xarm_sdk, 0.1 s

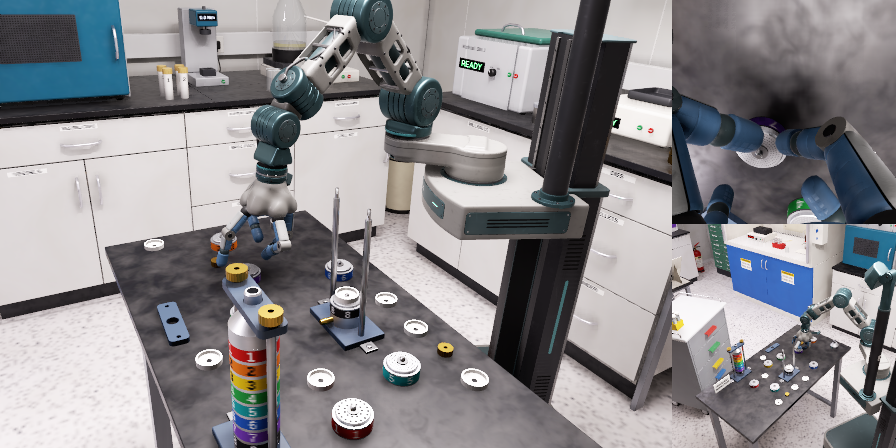R 557 206 51, 10 4 -99, -40 92 0, 47, tips 0 -33 128, 4 0 153, 0 33 127, -87 0 157. Base. Camera 539 1200 573, -11 -90 -42, -99 11 4
arm.set_servo_cartesian([556.5, 205.8, 50.6, -179.9, 6.1, -156.5])
arm.set_gripper_position(248)
arm.move_thumb(0.0, -33.1, 128.4)
arm.move_index(3.5, 0.0, 152.8)
arm.move_middle(0.0, 32.7, 127.4)
arm.move_ring(-87.3, 0.0, 157.5)
base.move(0.0, 0.0, 0.0)

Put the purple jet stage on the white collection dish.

arm.set_servo_cartesian([556.6, 205.9, 26.5, -179.9, 6.4, -156.5])
arm.move_thumb(0.0, -33.1, 128.3)
arm.move_index(3.3, 0.0, 152.4)
arm.move_middle(0.0, 32.8, 127.3)
arm.move_ring(-86.9, 0.0, 157.1)
